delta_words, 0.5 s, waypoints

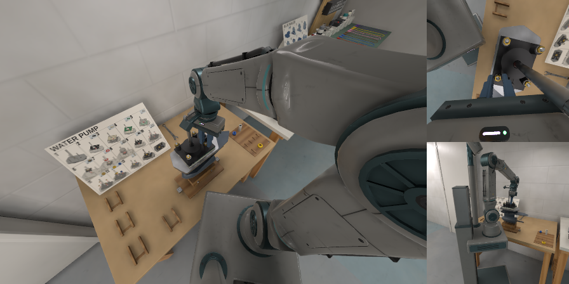R -28 425 300, -5 99 -10, -87 1 49, 19. Base. Head 9 55. Camera 739, 0 82 58, 100 0 0

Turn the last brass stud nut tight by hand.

R down 1 near 1 tipaway 0 B500500500
